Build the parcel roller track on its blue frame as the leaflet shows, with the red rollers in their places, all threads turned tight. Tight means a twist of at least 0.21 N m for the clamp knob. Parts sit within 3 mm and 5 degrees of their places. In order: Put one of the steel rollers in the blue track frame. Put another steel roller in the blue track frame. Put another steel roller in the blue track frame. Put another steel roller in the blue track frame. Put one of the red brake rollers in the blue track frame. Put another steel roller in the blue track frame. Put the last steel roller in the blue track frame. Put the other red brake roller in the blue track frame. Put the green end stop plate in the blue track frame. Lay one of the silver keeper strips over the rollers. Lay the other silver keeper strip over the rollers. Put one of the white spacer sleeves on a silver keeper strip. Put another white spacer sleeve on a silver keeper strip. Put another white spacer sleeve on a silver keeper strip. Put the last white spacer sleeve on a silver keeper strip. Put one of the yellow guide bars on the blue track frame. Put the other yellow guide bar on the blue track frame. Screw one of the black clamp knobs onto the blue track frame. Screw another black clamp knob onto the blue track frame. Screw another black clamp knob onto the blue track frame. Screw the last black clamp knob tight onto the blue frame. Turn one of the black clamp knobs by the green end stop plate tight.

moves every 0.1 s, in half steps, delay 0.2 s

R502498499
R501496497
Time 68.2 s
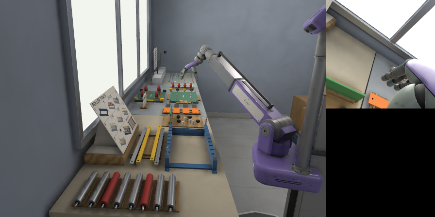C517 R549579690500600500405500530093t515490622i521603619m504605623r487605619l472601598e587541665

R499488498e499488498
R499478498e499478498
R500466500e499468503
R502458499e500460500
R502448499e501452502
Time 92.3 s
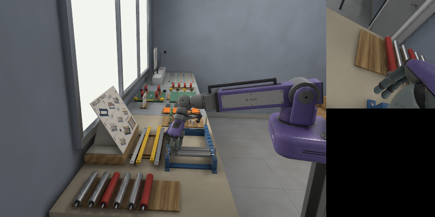C517 R516635516501600501445501416037t515522622i524573623m507574623r492532578l482532570e551579534

R419506404500560504500
R419504402500560504500
R419504402499558503500
R419504402499558503500
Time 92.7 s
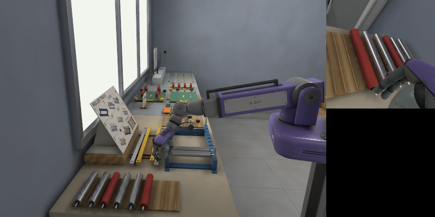C517 R499636497501600501416502446036t515522622i524573623m507573623r492532578l482532570e544581513

R419506404500558504500
R423506409501556504500
R434508420501548502500
R458518450499532503500
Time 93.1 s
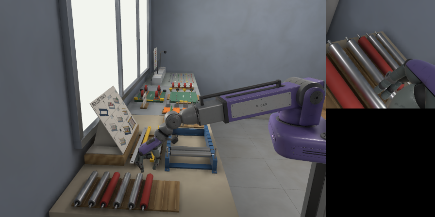C517 R483637477501600500401501483036t515522622i524573623m507573623r492532578l482532570e533582489

R481526477499516503500
R496518495
hold
hold
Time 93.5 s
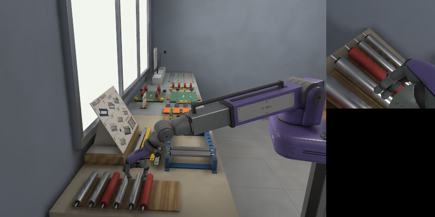C517 R473641466501600500400501508036t515522622i524573623m507573623r492532578l482532570e525586474

R501510502
R501524502501500502500
R501540502
R503546501t500501500i500495500m500498500
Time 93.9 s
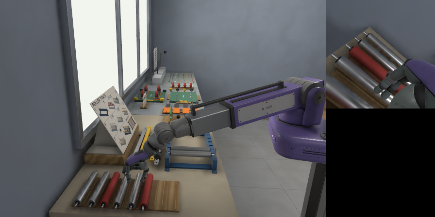C517 R473643466500600500400500508036t515522622i524573623m507573623r492532578l482532570e524587474

R501538502t500505500i500492500m500495500
R503526501t500508500i500491499m500492500
R503512501t500509500m500495500
R503504501t500498500i500497500m500495500
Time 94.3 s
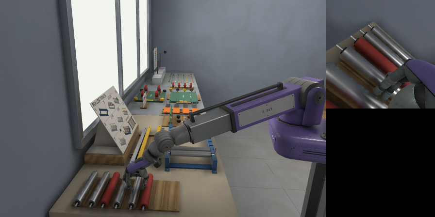C517 R472651466500600500400500508031t515524622i524569623m507571623r492532578l482532570e524594473

Rt501507498i499493499m499496499r500499499l501500500
Rt502517494i498488497m499492496r500499496l501500497
Rt503525491i498485496m499489495l502499496
R503488501r500499496
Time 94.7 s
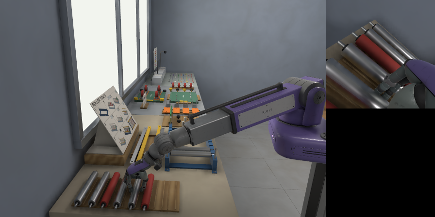C517 R472653466500600500400499508027t515525622i524567623m507567623r492532578l482532570e524596473

R503466501i498485497m500489496r500499496l502500496
R505434507500496500500r500499496l501499496
R513402517500492500500r500499496l501499496
R526392535500482500500r500499496l501499496
